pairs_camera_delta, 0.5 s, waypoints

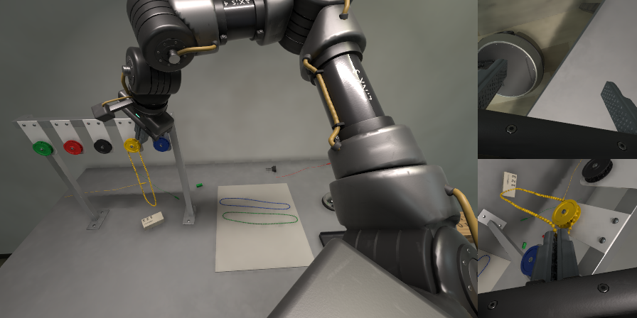R -244 -56 500, -47 45 76, -73 -69 -5, 3. L -514 323 212, 0 80 60, -37 -55 75, 110. Base. Camera 640, 0 -80 -60

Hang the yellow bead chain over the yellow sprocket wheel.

R: position x=+6 y=+4 z=+3 rotation rx=-0.1 ry=+0.1 rz=-0.1 grip=-3 | L: position x=+0 y=+0 z=+0
